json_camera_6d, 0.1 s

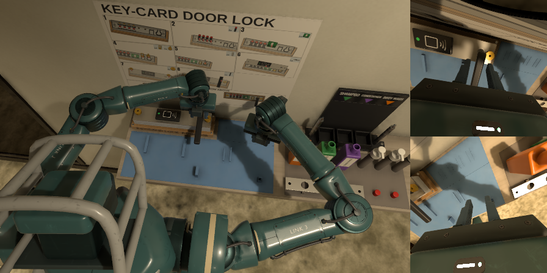R 176 12 973, 4 37 93, 93 33 -18, 29. L -21 -76 1059, 1 36 93, 99 10 -5, 36. Base. Camera 1034, 0 -44 -90
{"right": {"position": [0.176, 0.012, 0.973], "rotation": [0.370, -0.867, 0.333, 0.928, 0.328, -0.177], "gripper": 0.029}, "left": {"position": [-0.021, -0.076, 1.059], "rotation": [0.111, -0.929, 0.354, 0.994, 0.100, -0.049], "gripper": 0.036}, "base": [0.000, 0.000, 0.000]}

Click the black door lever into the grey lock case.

{"right": {"position": [0.176, 0.012, 0.973], "rotation": [0.370, -0.868, 0.333, 0.928, 0.327, -0.177], "gripper": 0.029}, "left": {"position": [-0.048, -0.069, 1.014], "rotation": [0.113, -0.927, 0.357, 0.994, 0.102, -0.049], "gripper": 0.060}, "base": [0.000, 0.000, 0.000]}
